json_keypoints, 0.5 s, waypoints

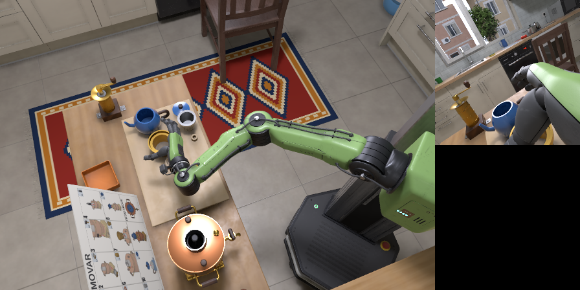R 280 -795 168, 7 -90 -42, -97 -16 18, 96, tips 15 -24 116, 21 118 116, 4 119 118, -13 119 114. Camera 637 -298 1249, -37 -25 -89, -54 84 -1
{"arm": {"points": [271.8, -687.1, 218.6, 336.7, -786.1, 157.3, 224.1, -804.8, 178.1], "thumb": [15.2, -24.2, 115.9], "index": [21.1, 117.8, 116.5], "middle": [4.0, 119.0, 118.0], "ring": [-12.5, 119.2, 114.2]}}

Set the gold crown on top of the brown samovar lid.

{"arm": {"points": [260.0, -682.3, 176.9, 304.6, -788.6, 110.0, 189.3, -777.6, 116.2], "thumb": [15.3, -24.0, 116.3], "index": [21.1, 118.7, 117.0], "middle": [4.0, 119.4, 118.1], "ring": [-12.6, 119.6, 114.5]}}
